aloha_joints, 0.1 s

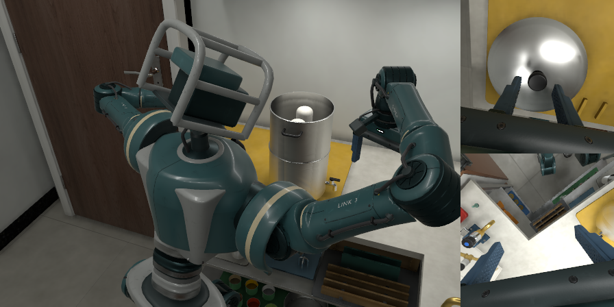R joints -9 132 39 114 -43 92 -137, 327 -257 353, 0 0 -100, 0 100 0, 110. L joints 105 87 -113 127 -94 84 65, 325 364 82, 0 0 -100, 42 -91 -1, 48. Torso joints 330. Base. Camera -426 -634 951, 53 63 -57, 74 -67 -4
[1.826, 1.525, -1.964, 2.215, -1.646, 1.459, 1.126, 0.43, -0.161, 2.297, 0.673, 1.995, -0.744, 1.606, -2.387, 1.00, 0.330, 0.000, 0.000, 0.000]

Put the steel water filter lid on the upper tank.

[1.778, 1.514, -1.989, 2.206, -1.689, 1.399, 1.135, 0.43, -0.161, 2.296, 0.673, 1.995, -0.744, 1.606, -2.387, 1.00, 0.331, 0.000, 0.000, 0.000]
